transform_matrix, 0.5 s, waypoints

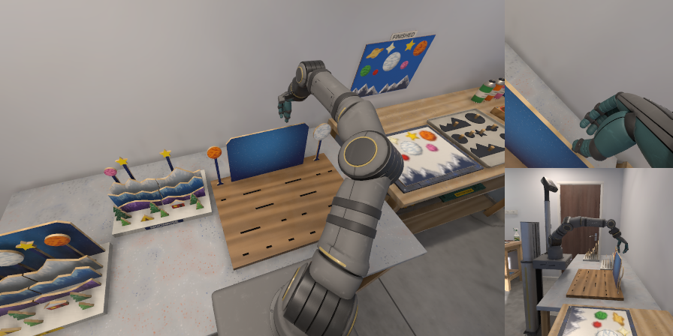R 613 -180 267, -10 1 -100, 100 1 -10, 18, tips 12 24 105, 18 54 106, 3 54 105. Base. Head -18 49. Camera 14 134 760, 62 -20 -75, -31 -95 0
matrix: -0.004 0.995 -0.096 0.613 1.000 0.005 0.008 -0.180 0.008 -0.096 -0.995 0.267; gripper: 0.018; thumb: 0.012 0.024 0.105; index: 0.018 0.054 0.106; middle: 0.003 0.054 0.105
base: 0.000 0.000 0.000
head: -0.314 0.855

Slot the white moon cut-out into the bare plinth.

matrix: -0.002 0.995 -0.098 0.612 1.000 0.003 0.004 -0.253 0.005 -0.098 -0.995 0.257; gripper: 0.017; middle: 0.003 0.055 0.105
